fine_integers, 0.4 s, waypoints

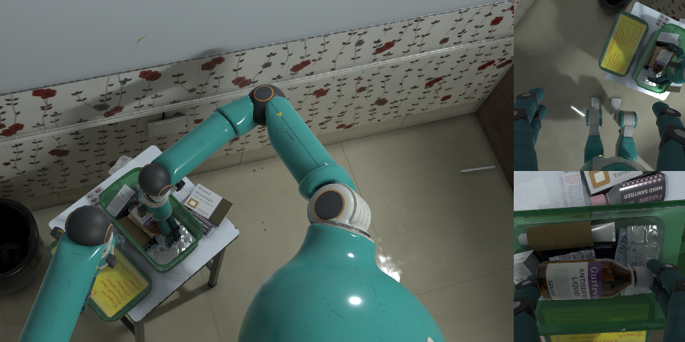R 501 -158 535, 0 1 -100, -95 32 1, 126, tips 0 -77 144, 12 65 147, -12 66 147. L 473 90 846, 0 0 -100, 0 -100 0, 126, tips 0 75 145, 12 -74 147, -12 -74 147. Camera 162 406 2189, 10 -44 -89, -88 -46 13
50068,-15776,53496,-18322,25480,160,12582,0,-7737,14420,1151,6541,14706,-1151,6568,14686,47333,9027,84591,31412,9,0,12610,0,7514,14545,1152,-7402,14656,-1151,-7403,14656

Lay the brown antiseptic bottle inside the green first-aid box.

49940,-15748,52093,-18322,25453,140,11041,0,-5499,15125,1152,4481,14959,-1151,4381,14981,47329,9012,84593,31409,2,1,12610,0,7514,14545,1151,-7402,14656,-1151,-7403,14656
